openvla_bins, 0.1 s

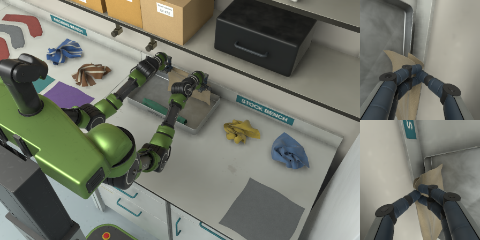R 122 -181 1773, 36 6 93, -48 87 12, 0, tips 0 -8 145, 12 5 146, -12 2 146. L -56 -285 1864, 35 7 93, 38 -92 -8, 0, tips 0 2 144, 12 -5 146, -12 -2 146. Base. Camera 1437, -1 -64 -77

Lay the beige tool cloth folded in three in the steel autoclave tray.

125 130 125 130 129 130 0 128 128 128 128 128 128 128 128 128 126 130 125 128 128 128 0 128 128 128 128 128 128 128 128 128 128 128 128
